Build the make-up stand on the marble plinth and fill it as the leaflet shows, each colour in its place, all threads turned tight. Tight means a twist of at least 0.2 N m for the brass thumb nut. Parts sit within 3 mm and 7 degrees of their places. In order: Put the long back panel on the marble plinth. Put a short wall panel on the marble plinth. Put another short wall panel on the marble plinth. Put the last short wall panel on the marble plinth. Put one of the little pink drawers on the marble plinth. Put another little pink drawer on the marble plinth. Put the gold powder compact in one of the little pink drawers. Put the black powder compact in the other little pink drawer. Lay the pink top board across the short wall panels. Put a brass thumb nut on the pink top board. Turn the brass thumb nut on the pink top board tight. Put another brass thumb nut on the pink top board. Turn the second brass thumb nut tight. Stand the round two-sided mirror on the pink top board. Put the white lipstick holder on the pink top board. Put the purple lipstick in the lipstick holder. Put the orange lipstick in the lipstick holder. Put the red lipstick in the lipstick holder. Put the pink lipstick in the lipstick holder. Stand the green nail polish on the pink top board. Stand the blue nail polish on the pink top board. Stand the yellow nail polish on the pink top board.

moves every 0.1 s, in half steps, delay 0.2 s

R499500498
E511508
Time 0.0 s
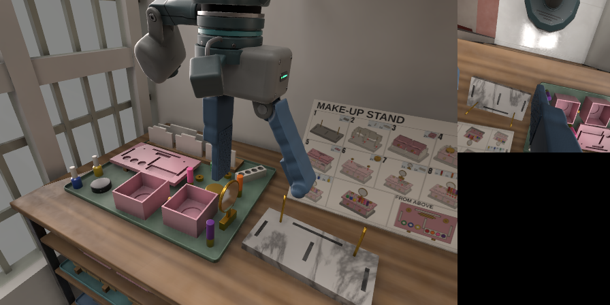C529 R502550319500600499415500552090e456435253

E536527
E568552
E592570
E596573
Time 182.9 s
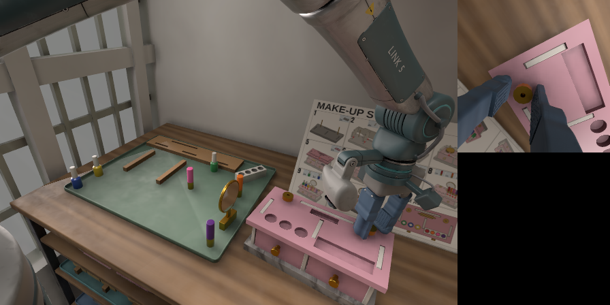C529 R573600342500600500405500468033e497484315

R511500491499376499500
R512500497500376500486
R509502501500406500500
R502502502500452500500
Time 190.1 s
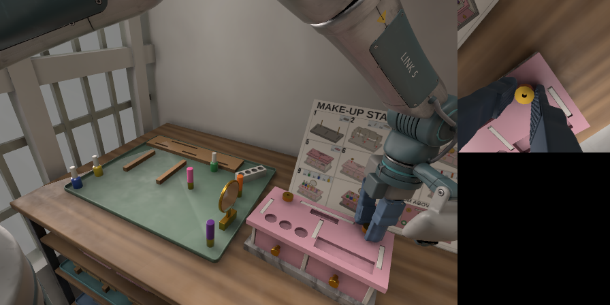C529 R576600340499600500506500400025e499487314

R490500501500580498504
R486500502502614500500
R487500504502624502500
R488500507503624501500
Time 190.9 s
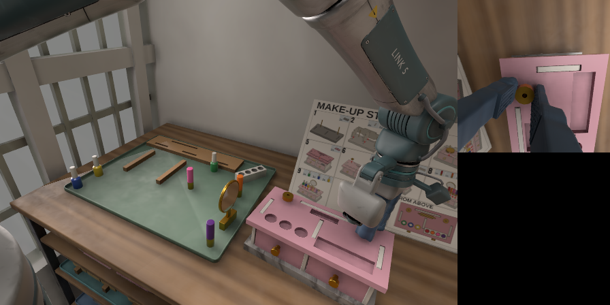C529 R574600342500600499413500450024e497485315

R501500512502624500500
R504500512502624500500
R506500511502624499500
R508500509502626499500
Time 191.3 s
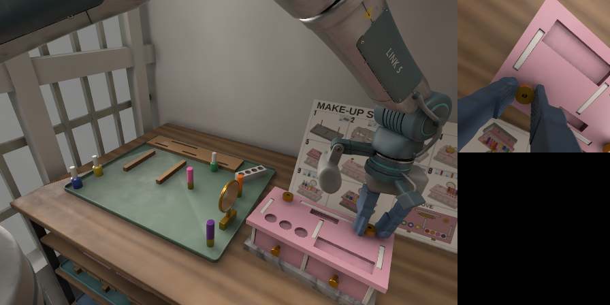C529 R573600344500600499406500535024e497486316

R510500507501626499500
R511500505501624498500
R511500499501624498500
R510500497500624498500
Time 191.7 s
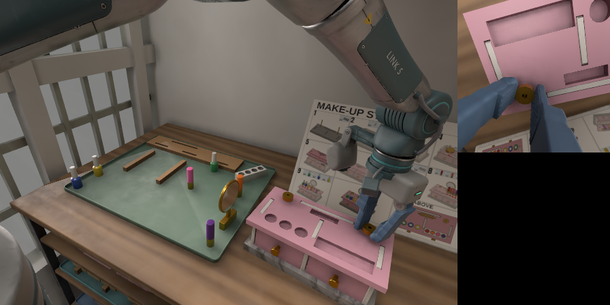C529 R575600346499600499468500595024e498488317

R512500495500624498500
R510500492499624498500
R507500489499626498500
R505500487499626499500
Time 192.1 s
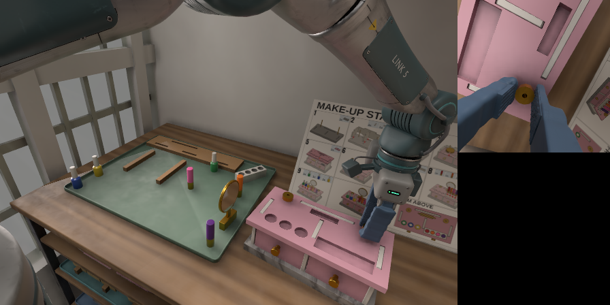C529 R577600346499600500542501591024e499491317

R502500487500624500500
R499500487500624500500
R496498485500624500500
R493498486498624500500
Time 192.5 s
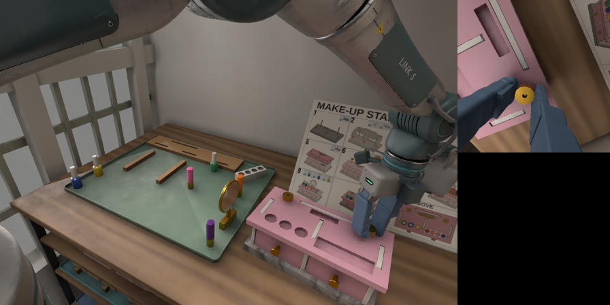C529 R579600344499600500599501514024e500492316

R490498488498624501500
R491498491500594500500
R493498495500548500500
R497498497
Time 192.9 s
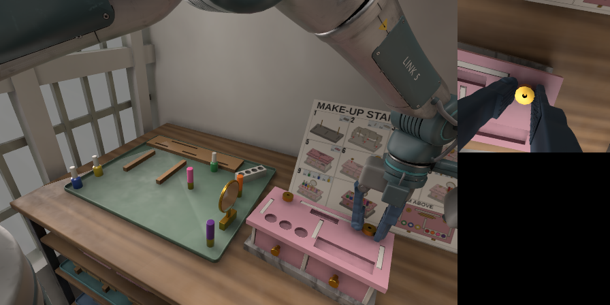C529 R579600341500600500574500433024e500490314

hold
hold
R498498499500500500510
R498498499500500500508
